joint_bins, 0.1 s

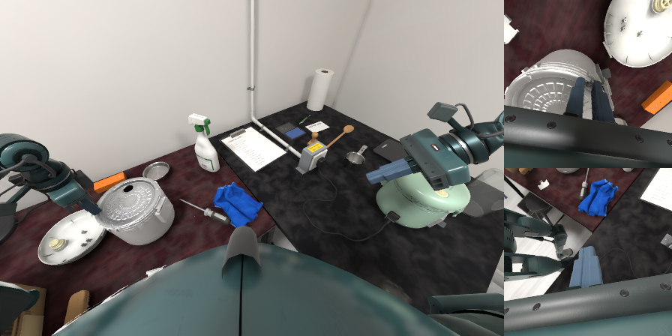R joints 85 97 -83 122 -49 67 -63, 336 -287 296, 11 70 -71, 99 -17 -1, 0. L joints 38 85 -47 112 -97 84 167, 362 429 166, 0 1 -100, 63 78 1, 12. Torso joints 409. Base. Head -2 47. Camera 108 -3 586, 68 -3 -74, -4 -100 0

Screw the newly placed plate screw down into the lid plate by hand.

128 128 128 128 128 128 128 7 128 128 128 128 128 128 129 0 128 128 128 128 128 128
